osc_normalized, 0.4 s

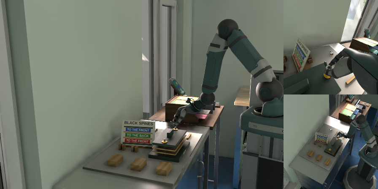R 72 -473 137, 42 -35 -84, -61 -79 3, 3, tips 17 38 125, 14 68 126, 7 45 65. Base. Camera 1459 318 667, -78 -58 -22, -59 81 -2

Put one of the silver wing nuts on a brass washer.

[-0.005, -0.005, -0.067, 0.000, 0.000, 0.000, 1.00, 0.000, 0.000, 0.000, 0.000, 0.000, 0.000, 0.000, 0.000, 0.000, 0.000, 0.000, 0.000]
